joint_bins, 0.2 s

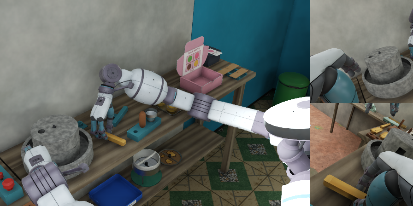R joints 118 25 -46 66 95 -94 -41, 906 -95 835, -13 7 -99, 15 99 5, 15, tips 22 37 153, 30 73 154, 5 72 154. L joints 130 61 -66 90 103 -53 -3, 901 292 971, 22 -37 -90, -79 47 -38, 119, tips 21 14 152, 29 -130 153, 6 -130 155. Torso joints 159. Base. Camera 359 891 1722, 27 -79 -55, -94 -34 2

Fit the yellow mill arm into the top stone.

127 135 125 142 122 142 155 0 128 128 128 128 128 128 128 128 128 128 128 128 128 128 128 128 255 128 128 128 128 128 128 128 128 128 129 128 128 128
